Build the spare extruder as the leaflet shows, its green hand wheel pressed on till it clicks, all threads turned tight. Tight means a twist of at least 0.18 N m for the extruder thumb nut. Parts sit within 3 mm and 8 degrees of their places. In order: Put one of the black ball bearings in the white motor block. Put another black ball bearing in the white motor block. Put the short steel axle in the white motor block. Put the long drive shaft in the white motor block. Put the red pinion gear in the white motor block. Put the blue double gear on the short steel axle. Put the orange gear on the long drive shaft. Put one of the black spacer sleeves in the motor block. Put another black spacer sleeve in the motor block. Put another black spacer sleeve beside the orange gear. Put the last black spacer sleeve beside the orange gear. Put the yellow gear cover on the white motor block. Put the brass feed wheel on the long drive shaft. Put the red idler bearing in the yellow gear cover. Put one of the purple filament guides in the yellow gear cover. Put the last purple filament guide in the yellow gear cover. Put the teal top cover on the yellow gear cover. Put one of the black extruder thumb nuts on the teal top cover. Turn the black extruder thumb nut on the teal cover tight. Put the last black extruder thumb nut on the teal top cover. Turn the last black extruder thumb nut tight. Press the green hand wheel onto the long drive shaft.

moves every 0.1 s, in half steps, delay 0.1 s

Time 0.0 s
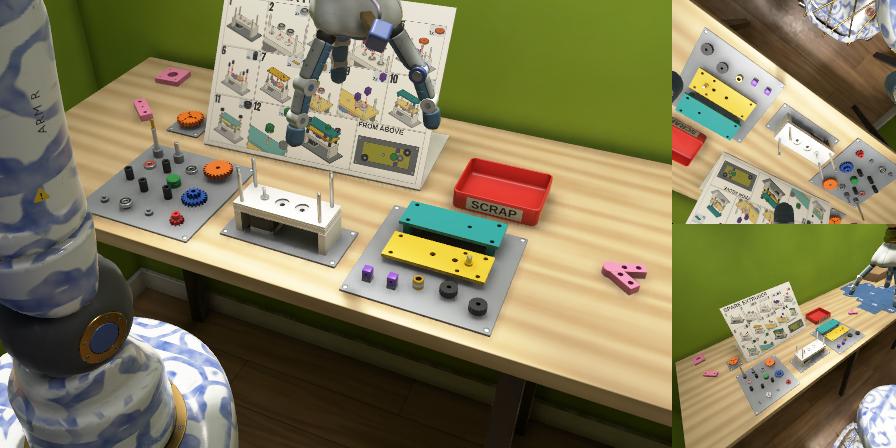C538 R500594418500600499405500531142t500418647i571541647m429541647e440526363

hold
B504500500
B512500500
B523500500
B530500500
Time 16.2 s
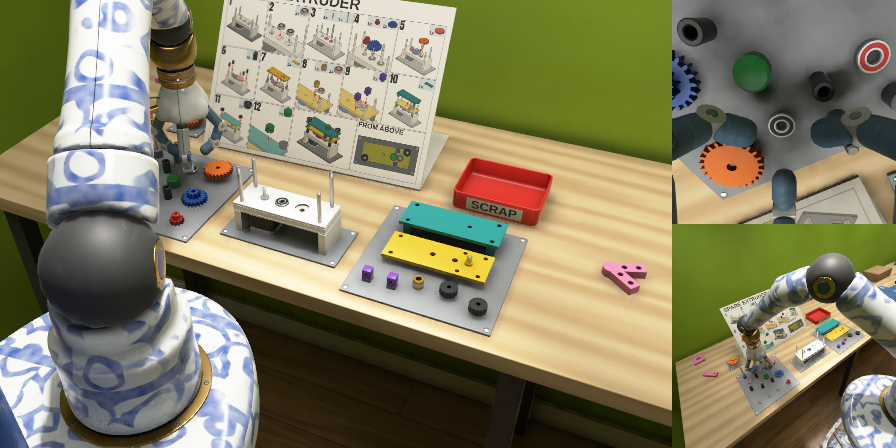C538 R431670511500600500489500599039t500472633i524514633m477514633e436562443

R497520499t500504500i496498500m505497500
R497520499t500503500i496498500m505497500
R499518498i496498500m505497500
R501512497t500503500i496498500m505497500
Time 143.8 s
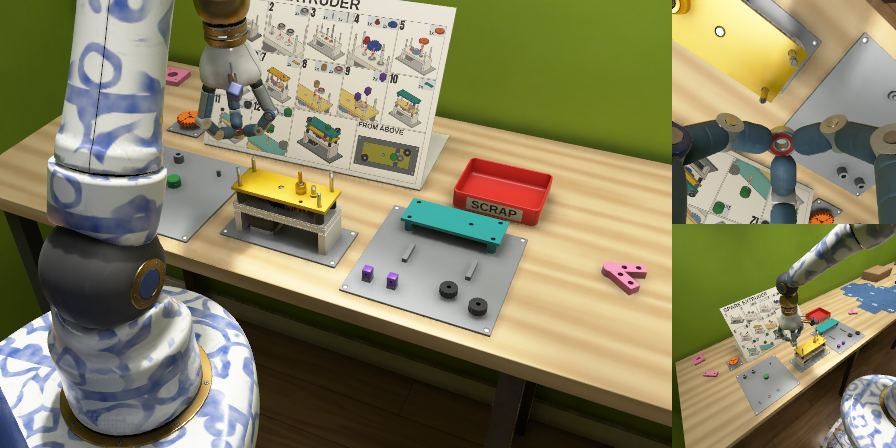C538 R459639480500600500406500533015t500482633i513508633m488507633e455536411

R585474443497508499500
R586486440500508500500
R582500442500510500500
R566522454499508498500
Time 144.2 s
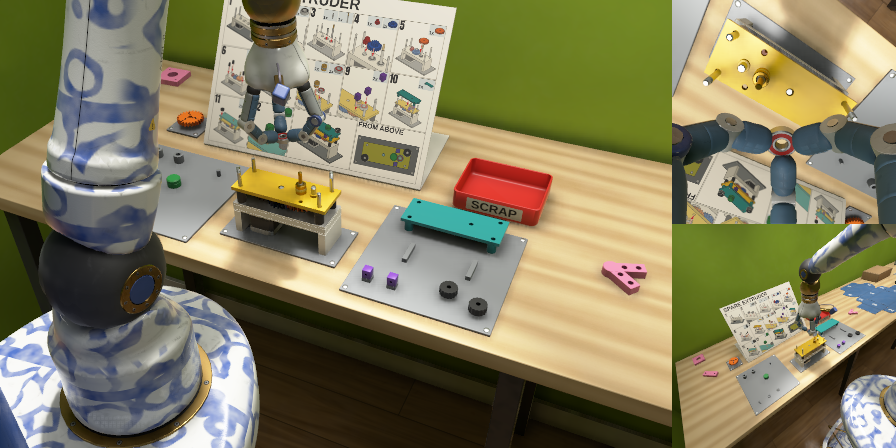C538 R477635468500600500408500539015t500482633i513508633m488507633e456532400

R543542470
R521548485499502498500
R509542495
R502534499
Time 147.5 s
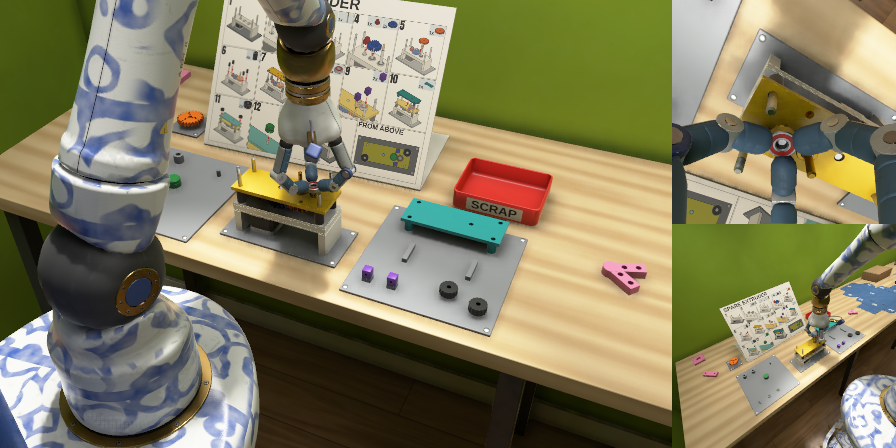C538 R485652463500600500409500542015t500483633i513508633m488507633e463535405

R500526500
R500526500t500522483i472484471m528484470
R500526500
R500522500
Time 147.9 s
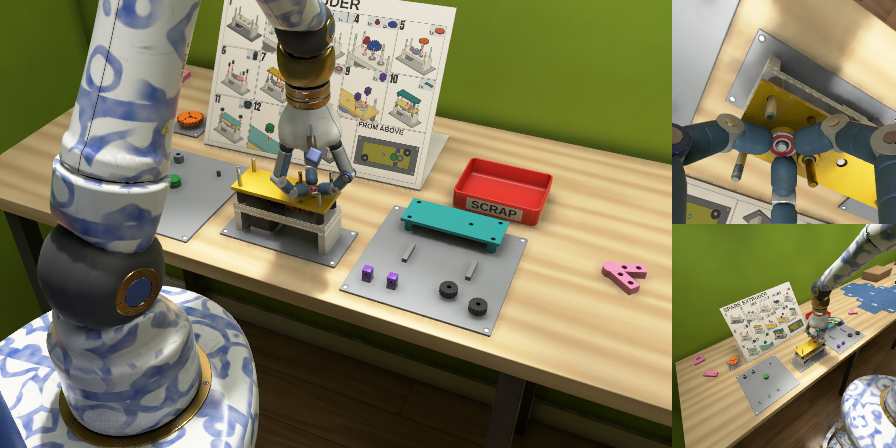C538 R485654463500600500409500542015t500483632i513508633m487507633e464536406

R500520500
R500510500
R499502498
R499500498
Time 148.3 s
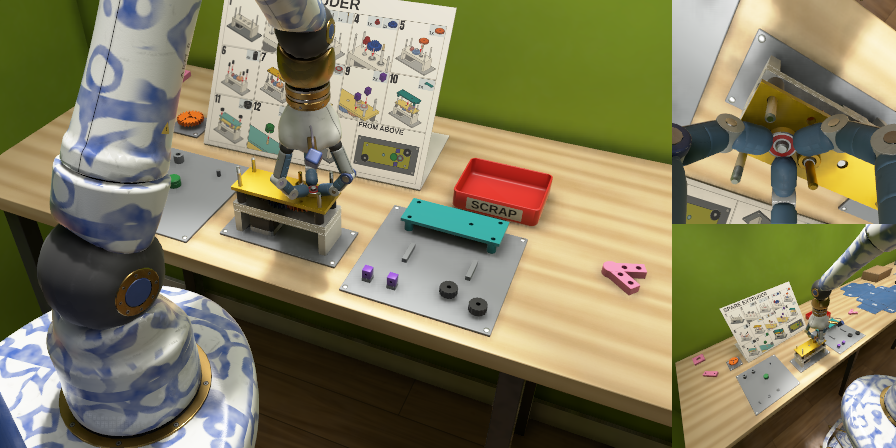C538 R485654463500600500409500542015t500483632i513508633m487507633e464536406

hold
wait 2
R501502502t500512492i484490487m517490487
R501504502t500500499i499500500m501500500
Rt500499500i501500500m499500500
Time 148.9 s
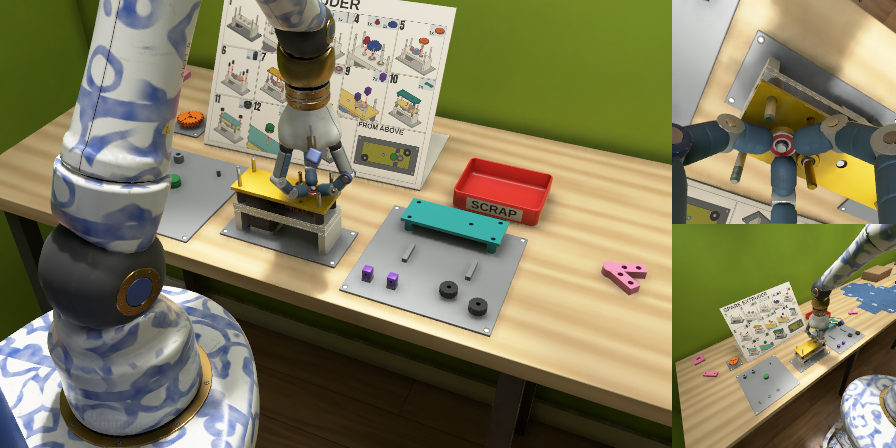C538 R485653462500600500409500542015t500483633i513508633m487507633e464536406

R500502500t500498500i501501500m498501500
R502488499t500497500i502502500m498502500
R502470499500504500500t500496500i503502500m497502500
R505450492500522500500t500493500i508504500m492505500
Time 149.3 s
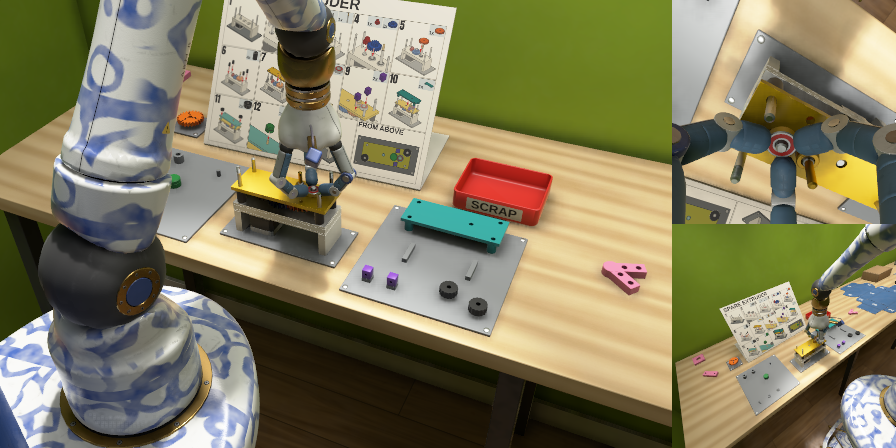C538 R485653462500600500409500542018t500481633i514508633m486508633e463535405

R511438484500544500500t500496500i507503500
R530444464500564500500m495503500
R547462447498578501500i502501500
R556488434499586503500
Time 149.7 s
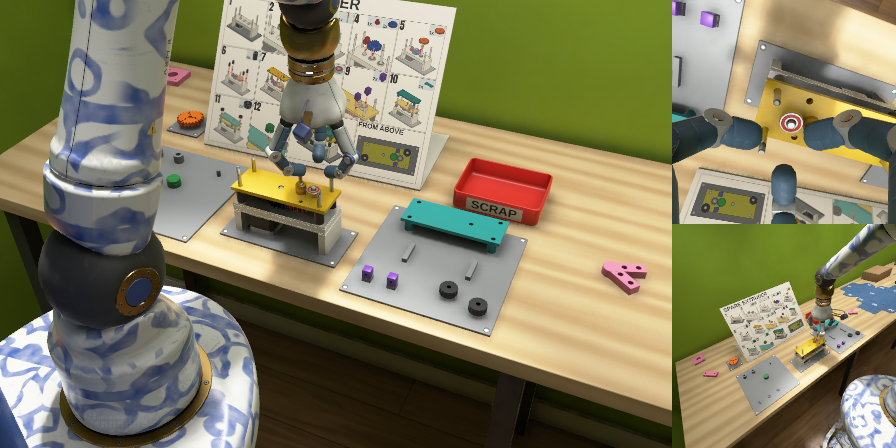C538 R488642459500600500424500565032t500475633i521512633m479512633e459532399

R558514433501586502500
R552540439500584500500
R542560450498584501500
R531576466498586501500
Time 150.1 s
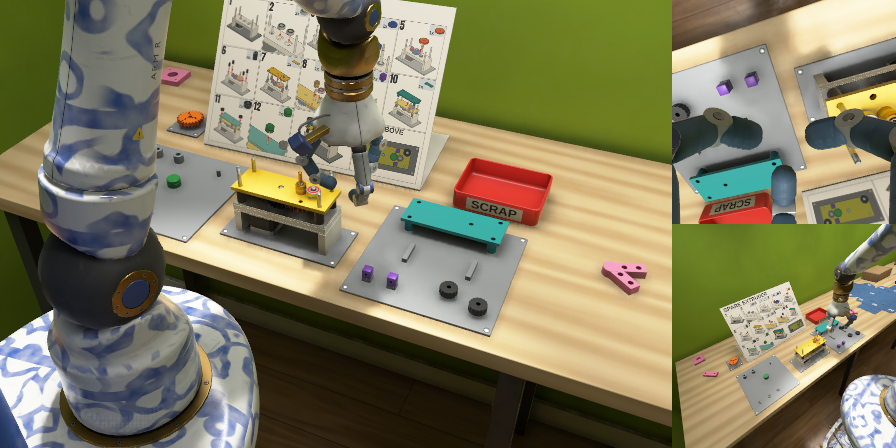C538 R500643446499600501476499597032t500476633i521512633m479512633e459531395

R520584479499582498500
R509576488499566498500
R502562496500548500500
R501546497500526500500
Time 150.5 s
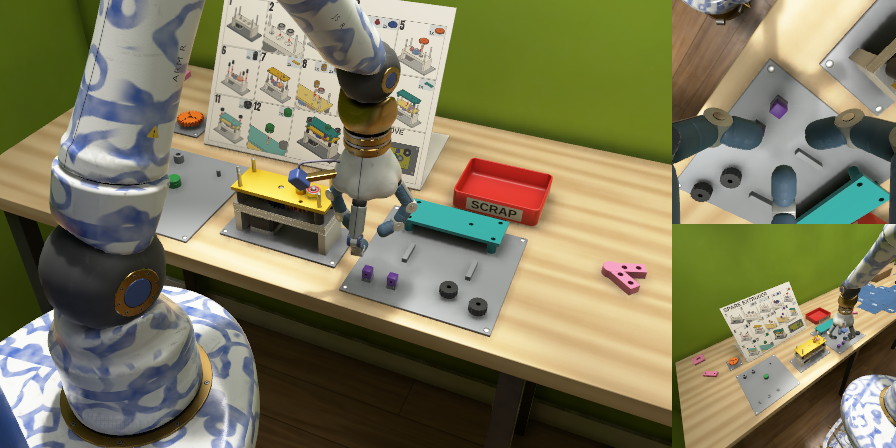C538 R504659440500600500531500595032t500476633i521512633m479512633e466535402

R500530500
R500514500
R500504500502500499500
hold
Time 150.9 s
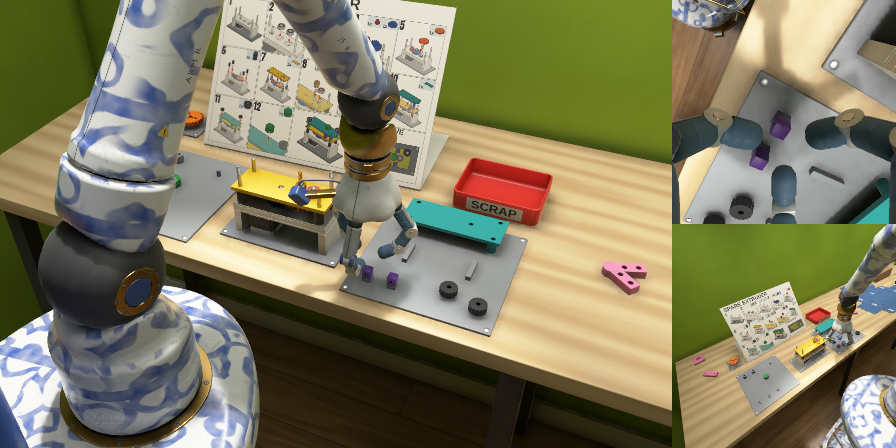C538 R504667440500600500542501591032t500476633i521512633m479512633e469538407

hold
R500508500t500504500i497499500m503498500
R502518499t500506500i495497500m505497500
R504522500
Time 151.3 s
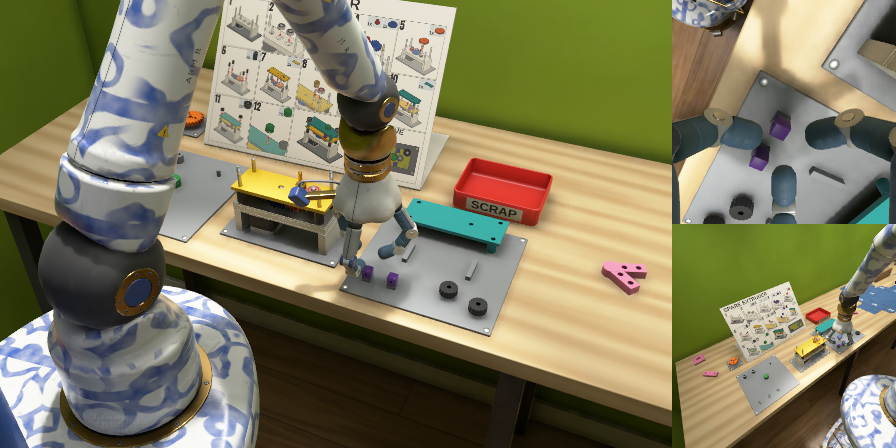C538 R504667440500600500542500591032t500476633i521512633m479512633e469538407

R504520500t500504500i495497500m505497500
R502516499t500503500i495497500m505497500
R502512499t500503500i495497500m505497500
Rt500504500i495497500m505497500
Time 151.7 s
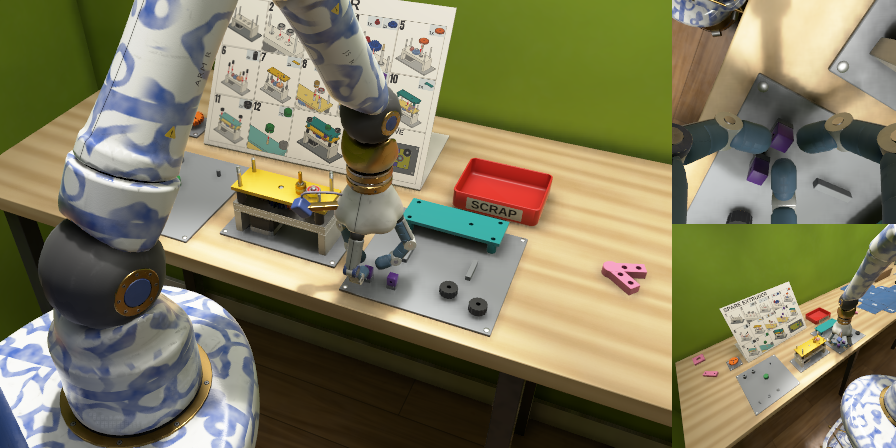C538 R505671440500600500542500591019t500482633i515509633m485508633e472540409

R500502500t500504500i495497500m505497500
Rt500504500i500500499m501500500
Rt500501499i497499498m503498498
Rt500502497i494497495m506497495
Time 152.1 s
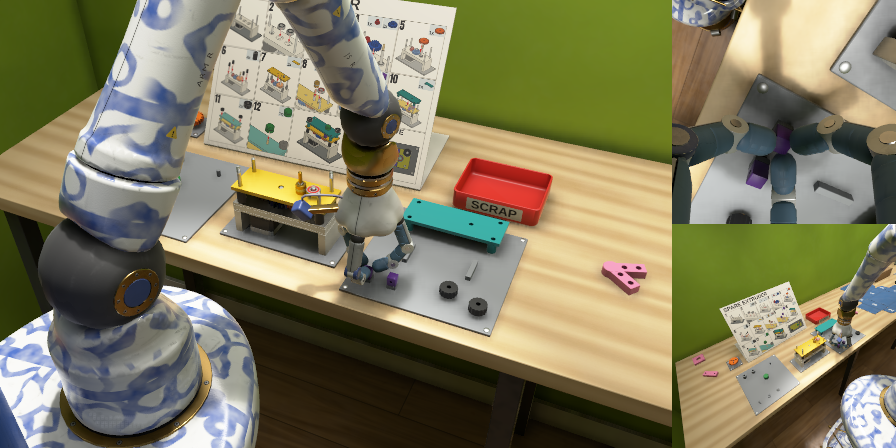C538 R505672440500600500542500591011t500486633i512507634m488506634e472541409

hold
Ri495497497
Ri495497497
Rt500503499i494497497
Rt500504498i493496496m507497496
R499500498m507496495
R499488498t500505498i492495495m508496495
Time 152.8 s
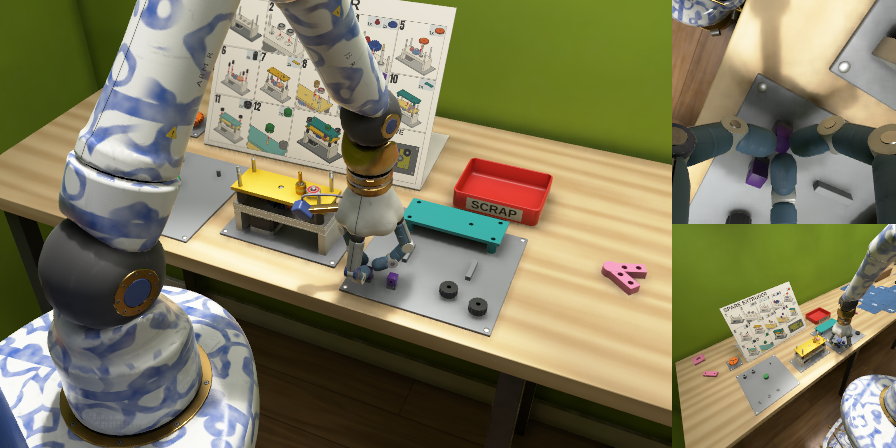C538 R505672440500600500542500591011t500485632i511507632m489506632e472541409

R500472500t500505497i491495494m509495494
R497448502
R492432507t500507496i490494493m510495493
R480418517t500508495i489494492m511494492
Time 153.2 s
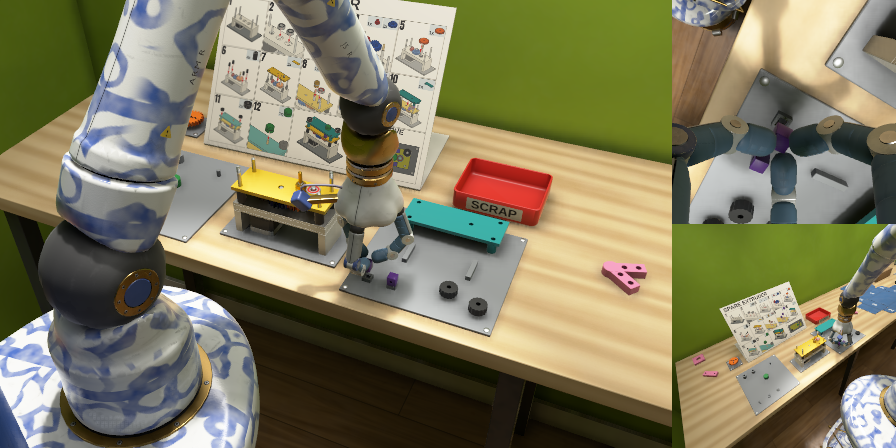C538 R505666440500600500542500591010t500485632i511506633m489506632e469538406

R465414528
R451420538
R441430546
R434438553
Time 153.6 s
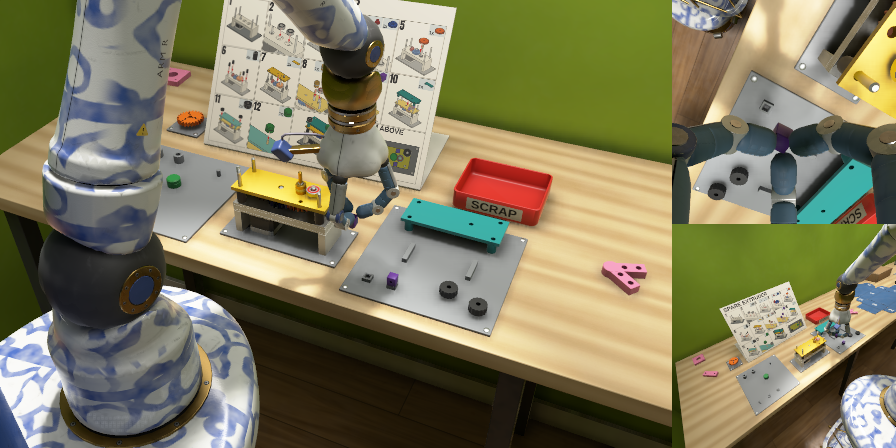C538 R498649445500600500542500591010t500485632i511506633m489506632e459532398

R432450554
R439474550
R449500539
R470520524
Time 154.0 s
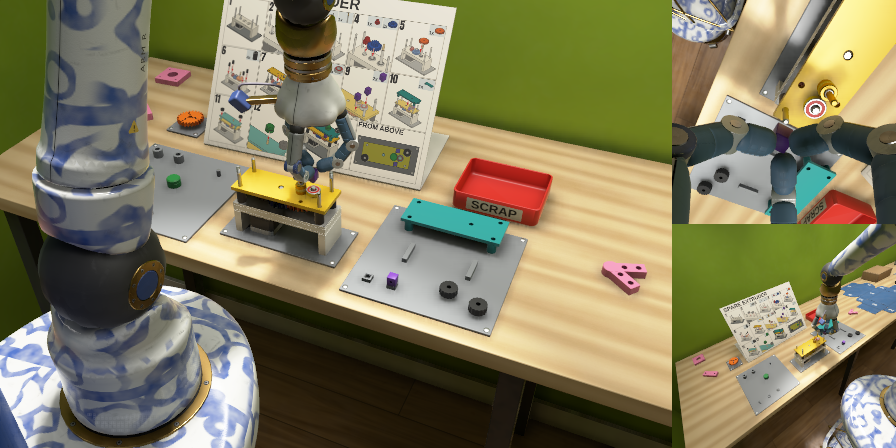C538 R485639456501600500542500591010t500485632i511506633m490506632e452530397

R489532509
R500534500
R502530499
R500522500
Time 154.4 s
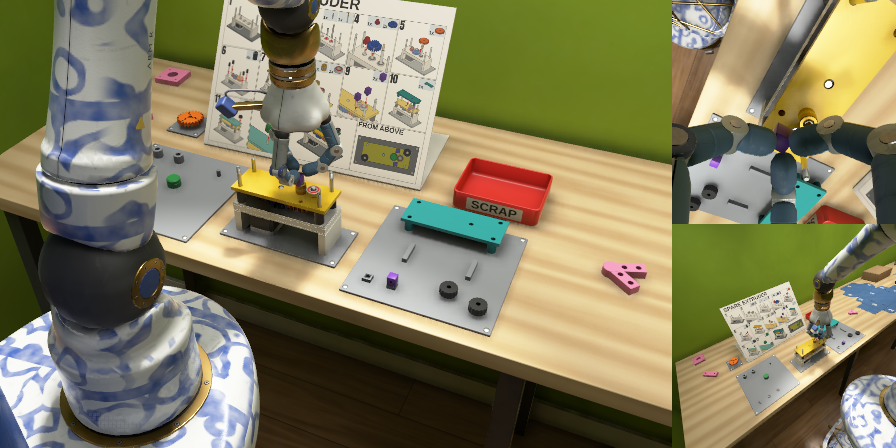C538 R481645459500600500542500591010t500485632i511506633m490506632e453531401

R500512500
hold
Rm510494493
hold
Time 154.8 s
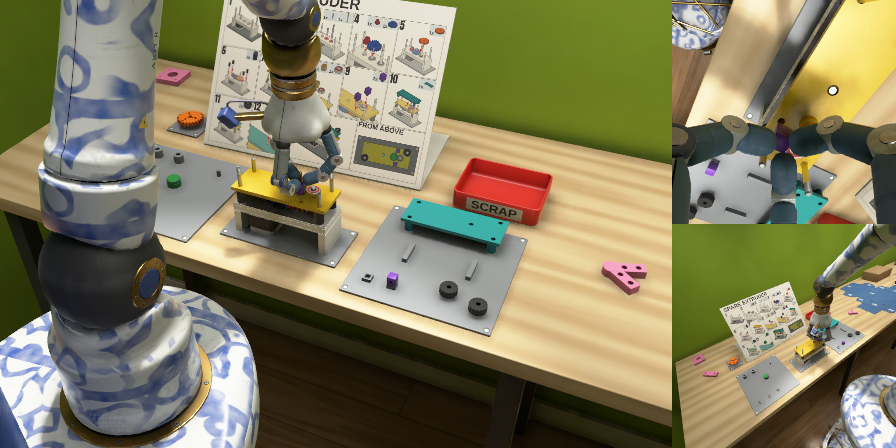C538 R481648459500600500542500591010t500485632i511506633m490506632e454532402

hold
hold
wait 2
R500506500
R500510500
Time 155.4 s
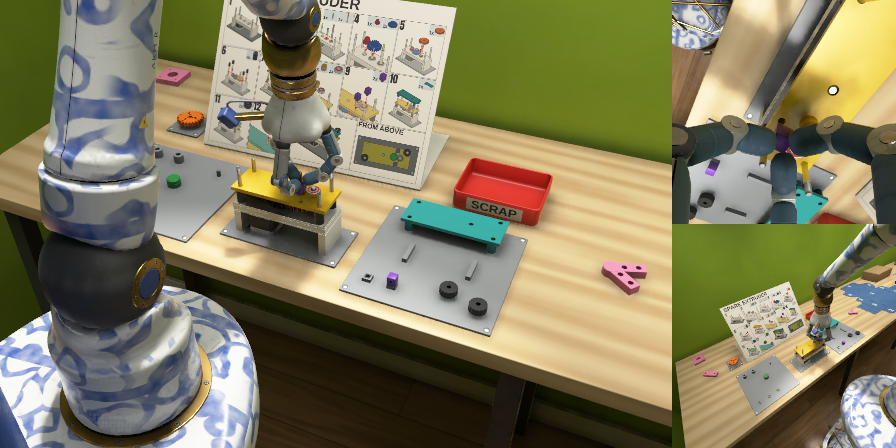C538 R481648459500600500542500591010t500485632i511506633m489506633e454532402

R500512500
R500510500
hold
hold
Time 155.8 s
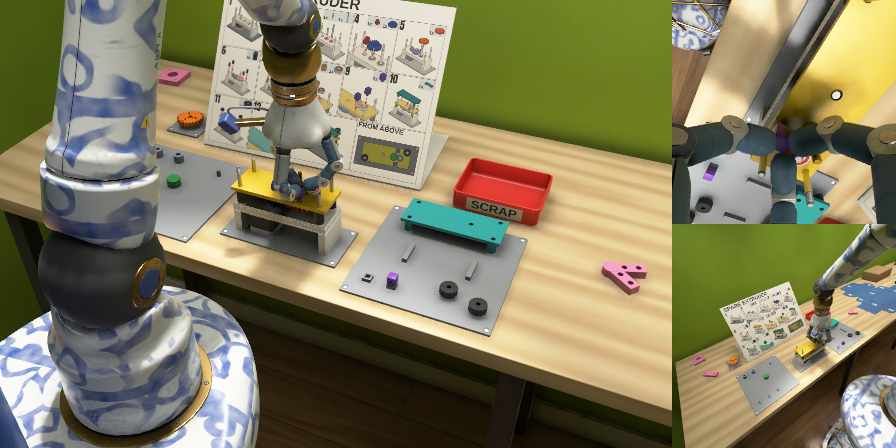C538 R481650459500600500542500591010t500485632i511506633m489506633e455533404

hold
hold
R500500500
hold
R502502499
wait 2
R500502500
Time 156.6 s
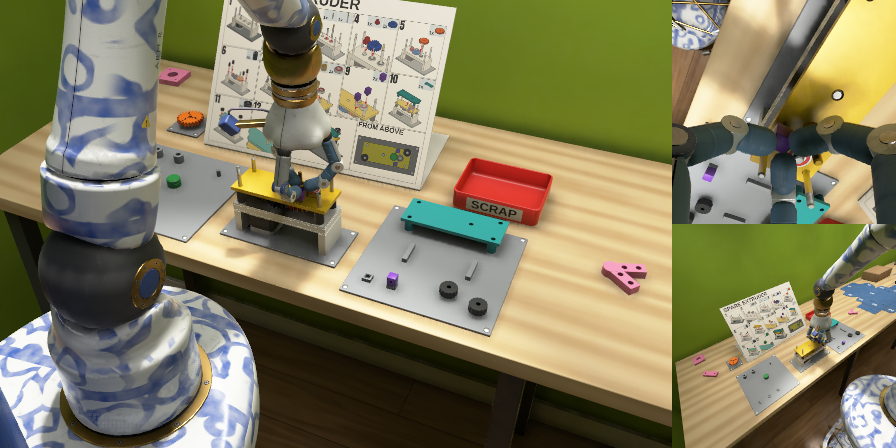C538 R481651459500600500542500591010t500485632i511506633m489506633e455533404

hold
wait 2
R500502500
hold
R500502500
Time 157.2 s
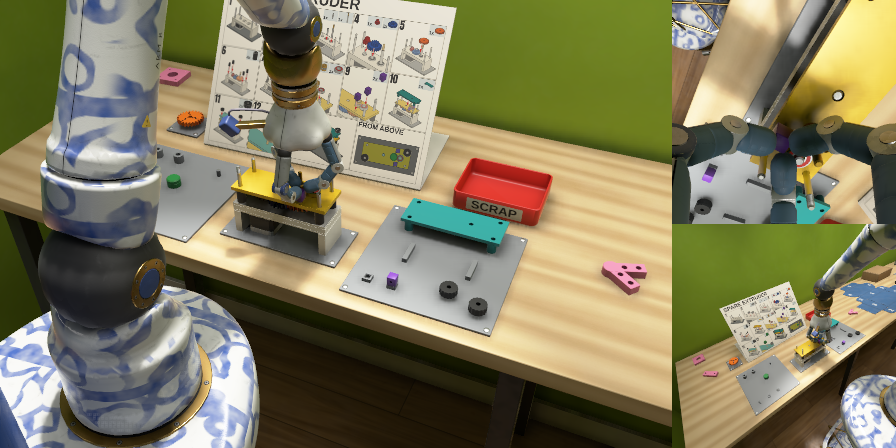C538 R481651459500600500542500591010t500485632i511506633m489506633e455533404

R500502500
hold
hold
hold
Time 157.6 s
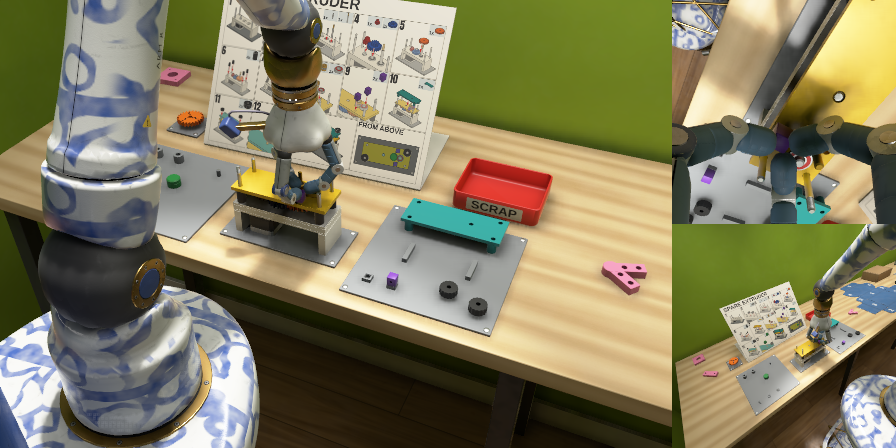C538 R481652459500600500542500591010t500485632i511506633m489506633e455533404

Rt500504497i494496496m505497497
Rt500500499i499500500m501500500
Rt500499500i501501500m499500500
Rt500498500i502501500m498501500
Rt500497501i503501500m497502500
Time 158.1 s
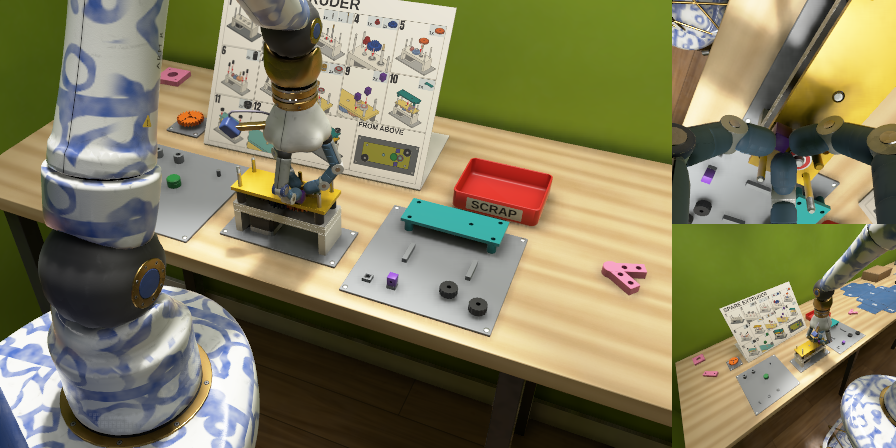C538 R481652459500600500542500591011t500485632i511506633m489506633e455533404

Rt500493500i506504500m493504500
Rt500492500i508505500m491506500
hold
Rm495503500
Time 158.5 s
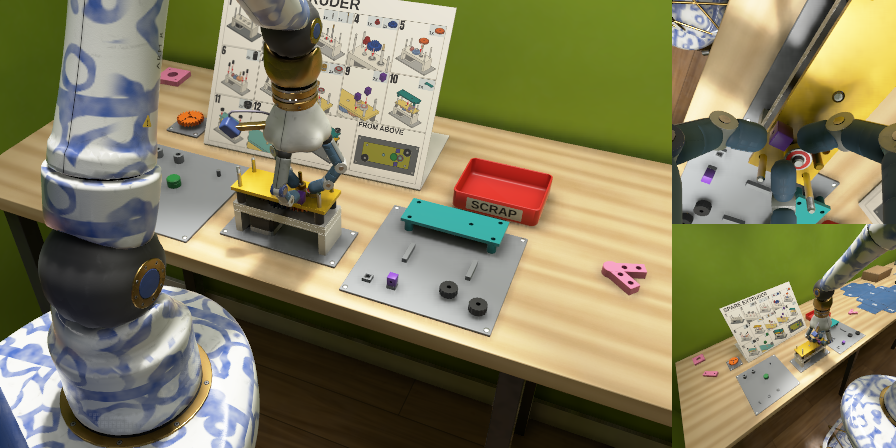C538 R481652459500600500542500591026t500478632i518510633m482510633e455533404

Ri503502500
hold
hold
hold
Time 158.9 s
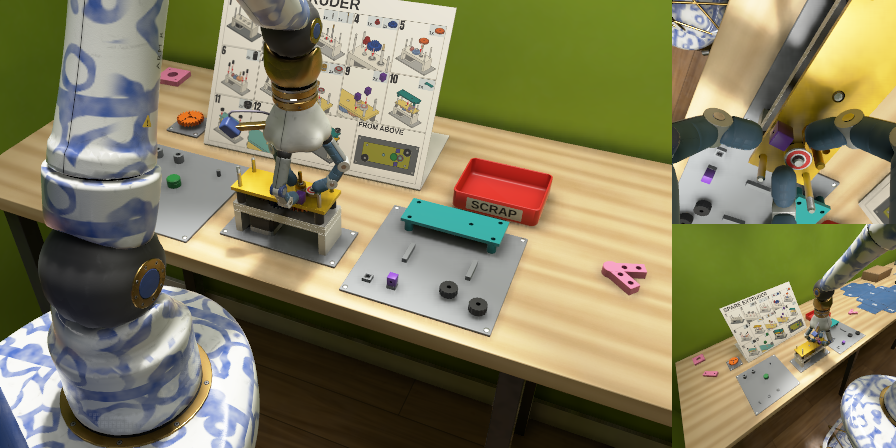C538 R481652459500600500542500591033t500476632i521512632m479512633e455533404

hold
R502494499
R502482499
R500468500
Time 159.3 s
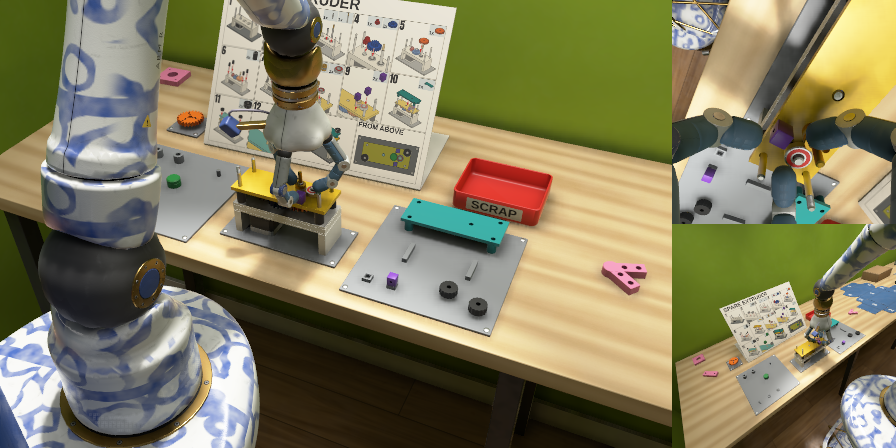C538 R481651459500600500542500591033t500476632i521512632m479512633e455533404

R499456498
R510460489500514500500
R534474475500538500500
R553498464498560501500
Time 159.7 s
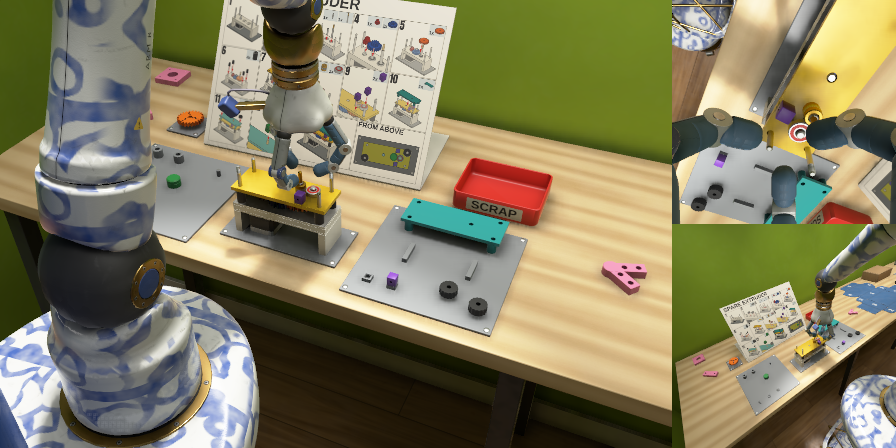C538 R483643458500600500548499588033t500476632i521512632m479512633e453531400

R561518457498574501500
R560532456500582500500
R560538456500584500500
R560540456500582500500
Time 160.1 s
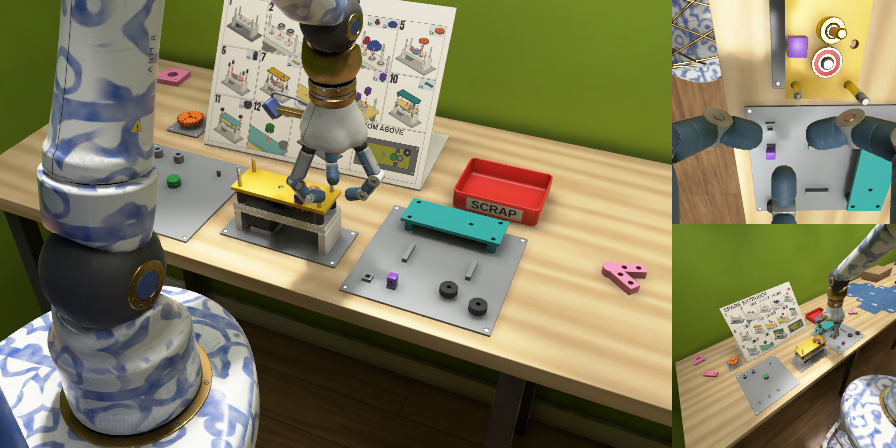C538 R495647449500600500586500550033t500476632i521512632m479512633e456531399

R559542458500582500500
R557542459500582500500
R555544459500582500500
R549546464500572500500
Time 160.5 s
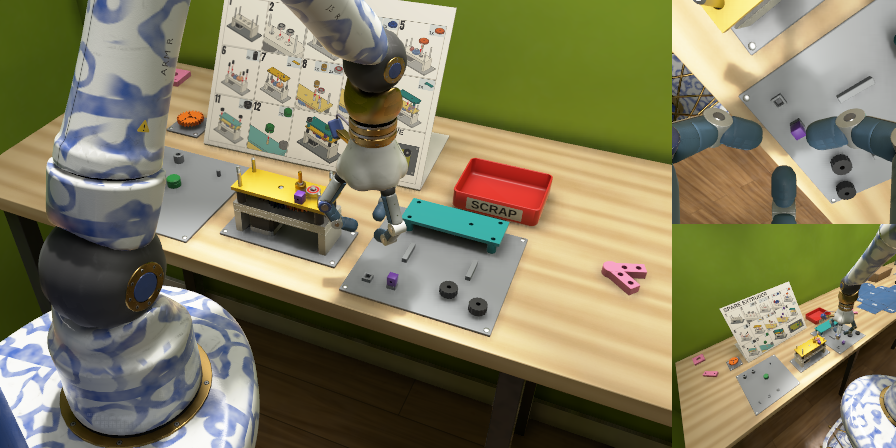C538 R507656440499600500600501493033t500476632i521512632m479512633e461534404

R536546474501556497500
R520542486501536497500
R508532493500516500500
R502520499500504500500
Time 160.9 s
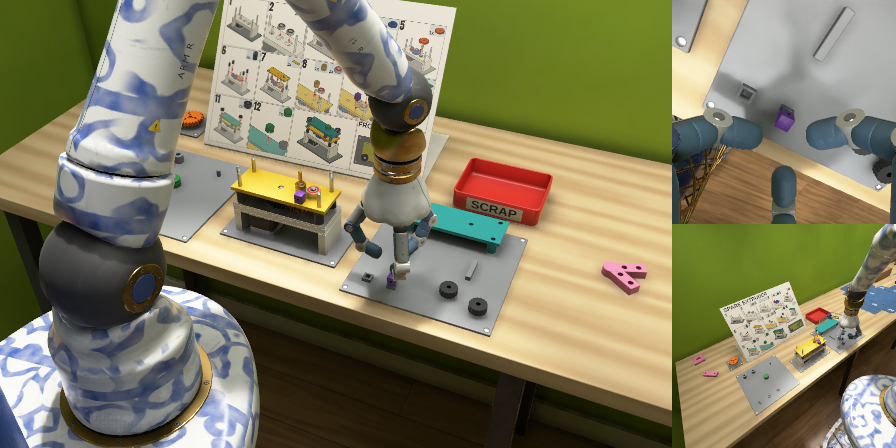C538 R513665435500600500591500458033t500476632i521512632m479512633e468539409

R500510500
hold
hold
hold
R500506500t500506500i496498500m504498500
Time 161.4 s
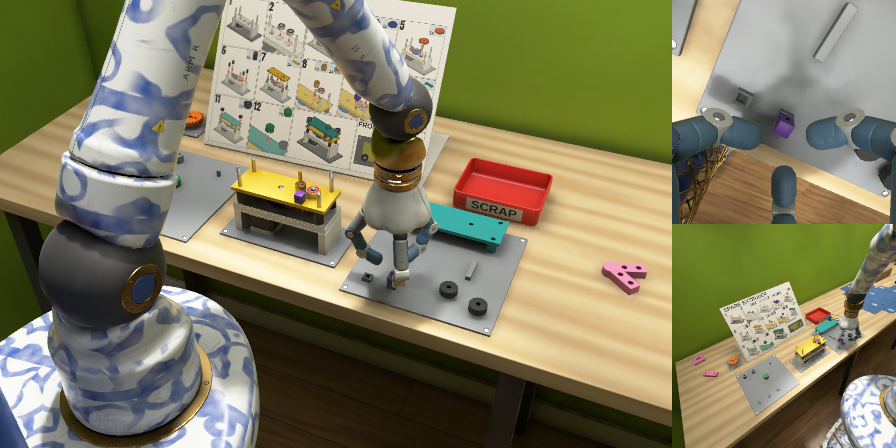C538 R513667435500600500591500458033t500476632i521512632m479512633e469540411

R500514500
R502520499500498500500i496498500m504498500
R502520499t500504500i496497500m504497500
R500516500i496497500m504497500
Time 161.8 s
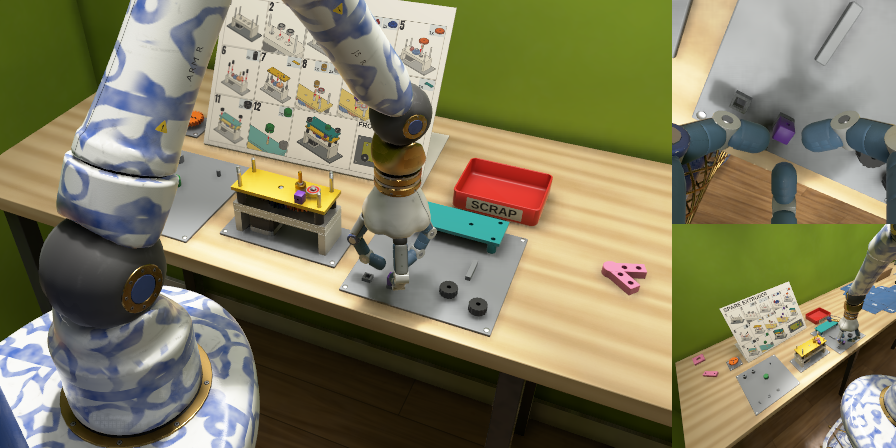C538 R514669435500600500591500458024t500481632i518511632m482510633e470541412

R501512502t500503500i496497500m504497500
Rt500503500i496498500m505498500
R500502500t500504500i496498500m505498500
Rt500504500i496498500m505498500
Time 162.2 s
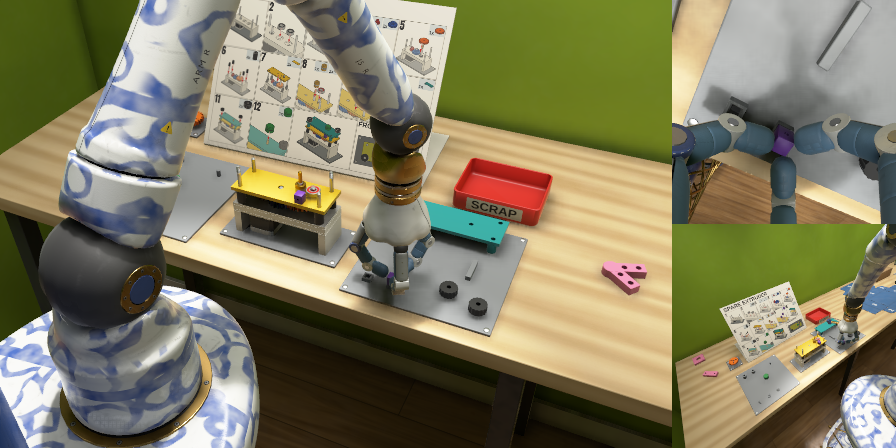C538 R514672435500600500591500458015t500484633i514508633m487507633e472542413

Rt500502500i498499500m501500500
Rt500502498i496498497m504497497
Rt500502497i495497496m505497495
hold
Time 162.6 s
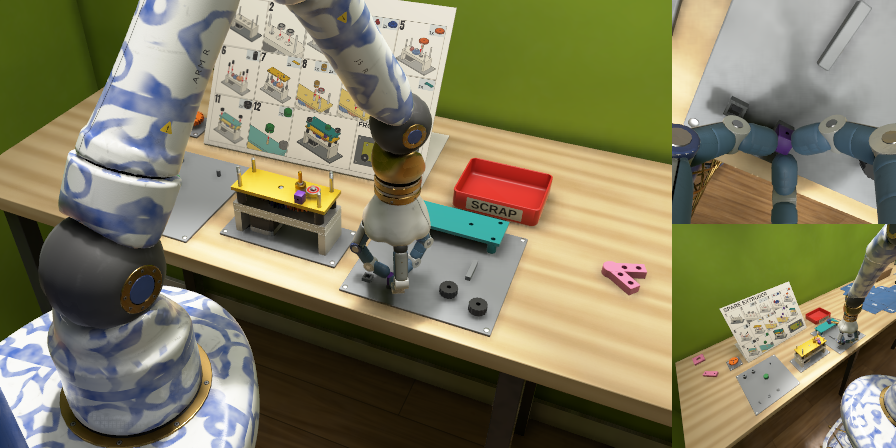C538 R514672435500600500591500458011t500486633i512507633m489507633e472542413

Rm505498497
hold
Rt500503498i494497496m505497497
R500498500t500504498m506497496
R500488500i493496495m507496495
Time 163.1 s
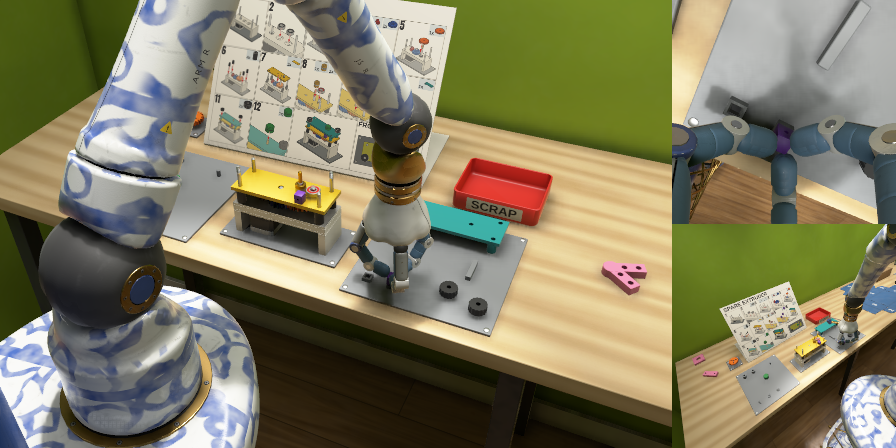C538 R514672435500600500591500458011t500486632i512506632m489506632e472542413

R498472504t500505497i492496495
R483454519i491496494m508495494
R466442536t500506496i491495493m509495494
R453430551t500507496i490495493
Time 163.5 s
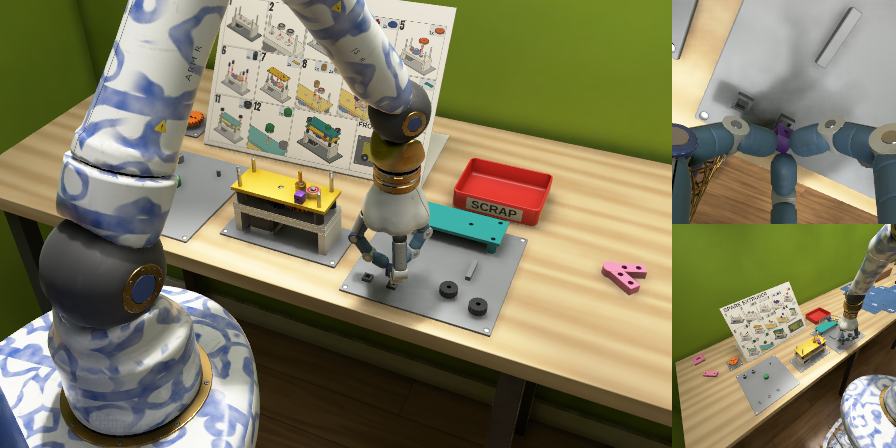C538 R513667437500600500591500458010t500486632i512506632m489506632e468540411

R448420558m510495493
R448414561
R446416562
R446420562
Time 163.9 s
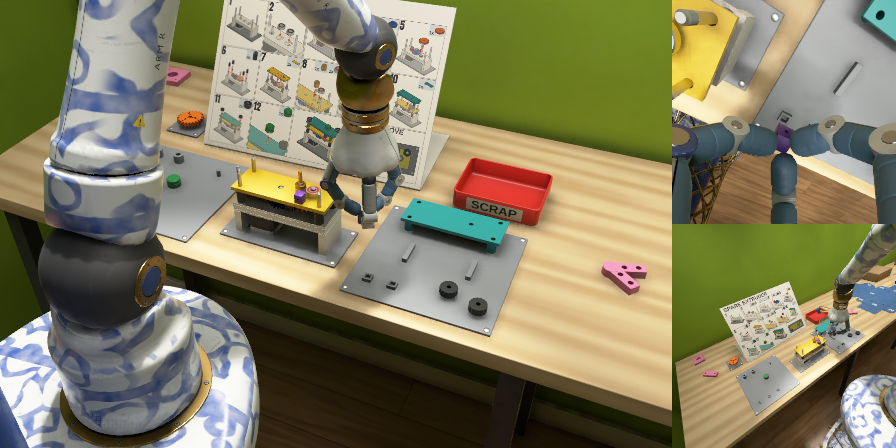C538 R502651448501600500591500458010t500486632i512506632m489506632e457534406

R443428564
R440458568
R444498566
R463534547
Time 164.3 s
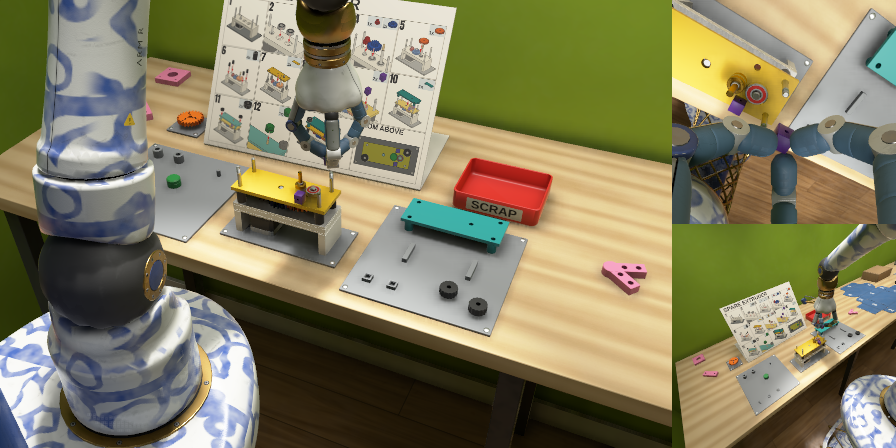C538 R491637461501600500591499458010t500486632i512506632m489506632e450532404

R483552522
R494548506
R498532501
R502518499
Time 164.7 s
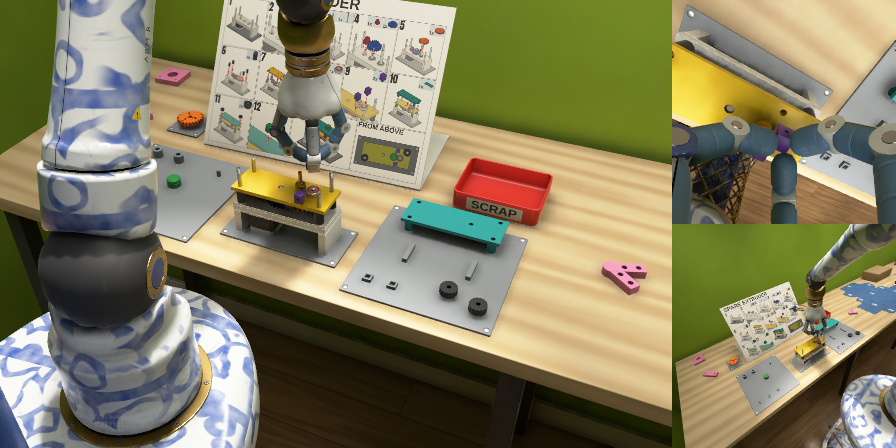C538 R486645468500600500591499458010t500486632i512506632m489506632e450535411

R502508499
hold
R500500500
hold
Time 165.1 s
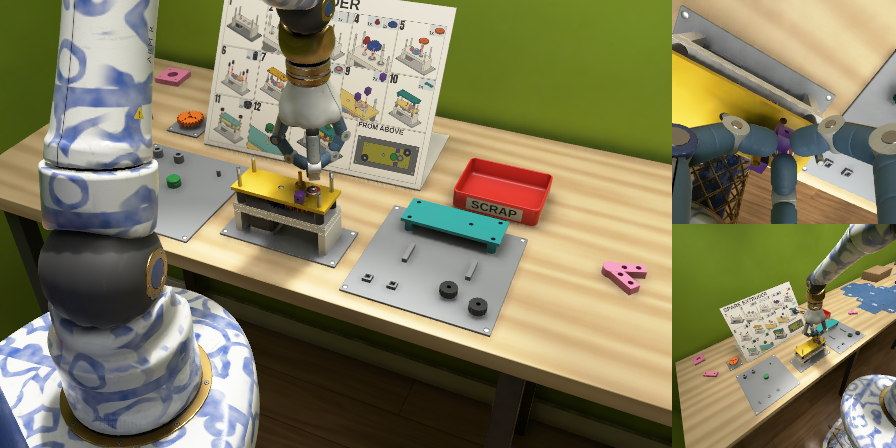C538 R486648468500600500591500458010t500486632i512506632m489506632e451536412

hold
R500506500
R500510500
R500512500
R502510499
hold
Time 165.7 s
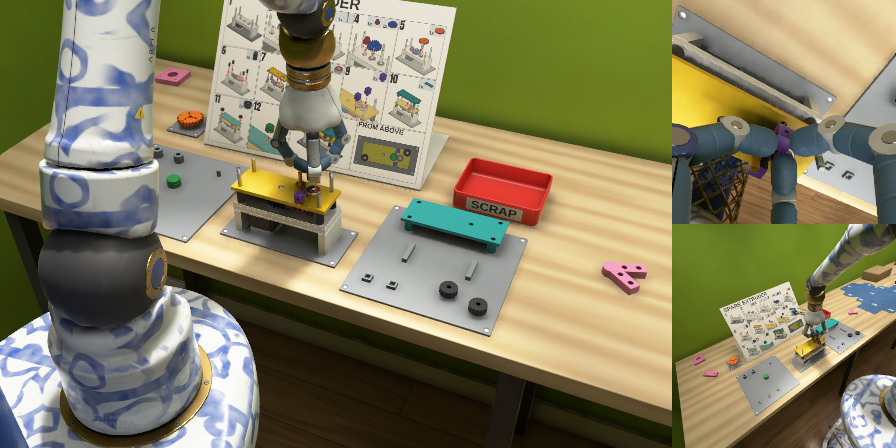C538 R486650468500600500591500458010t500486632i512506632m489506632e451536413

hold
hold
R498500501
hold
R498502501
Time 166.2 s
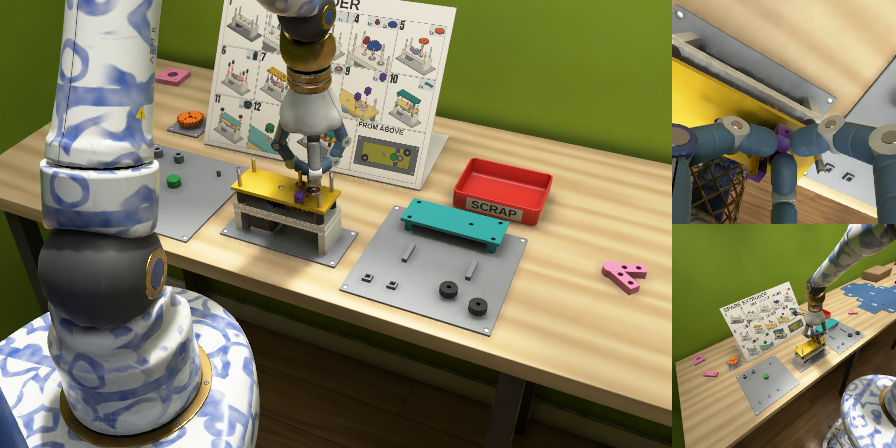C538 R486650468500600500591500458010t500486632i512506632m489506632e451537414

hold
hold
R502500499
R501502497
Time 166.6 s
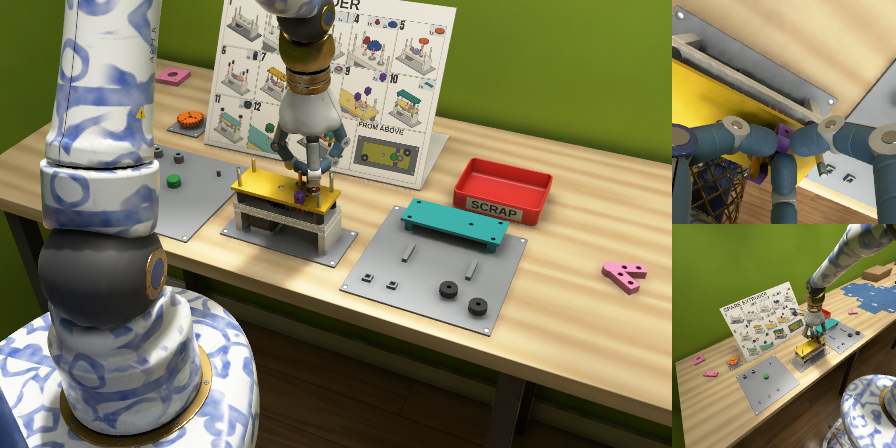C538 R486651468500600500591500458010t500486632i512506632m489506632e451537414

hold
R500502500
Rt500507495i490494492m509494494
R500502500
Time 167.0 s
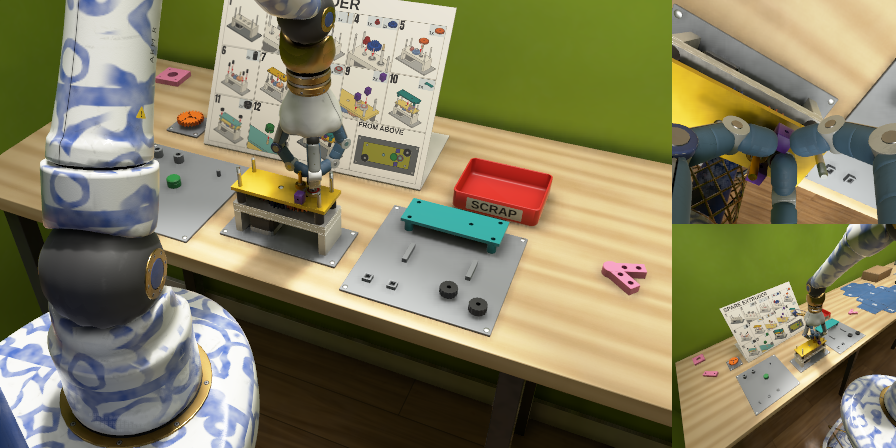C538 R486651468500600500591500458010t500486632i512506632m489506632e451537414

R500504500
R500506500
R500506500
hold
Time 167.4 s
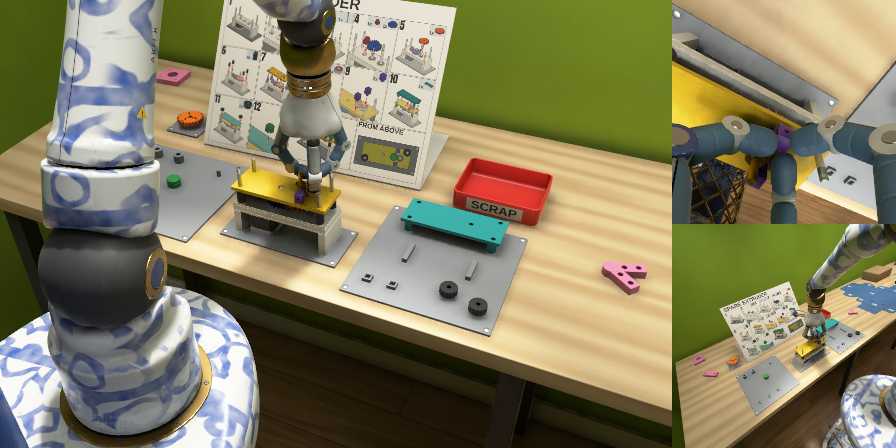C538 R486652468500600500591500458010t500486632i512506632m489506632e451537414

hold
R500502500
Rt500506496i492496494m507496495
Rt500502499i497498499m502499499
R500504500t500499500i501500500m499500500
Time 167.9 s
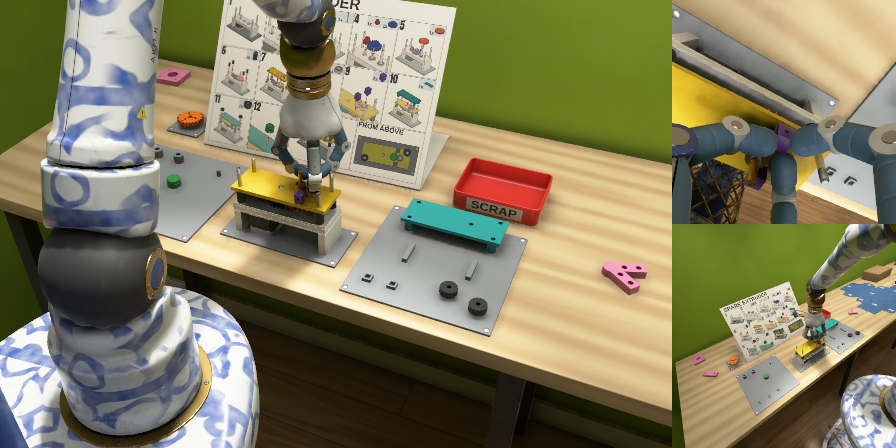C538 R486652468500600500591500458010t500486632i512506632m489506632e451537415

Rt500498500i501501500m499501500
R500500500t500497500i502501500m498501500
R500478500
R500458500t500499500m497501501
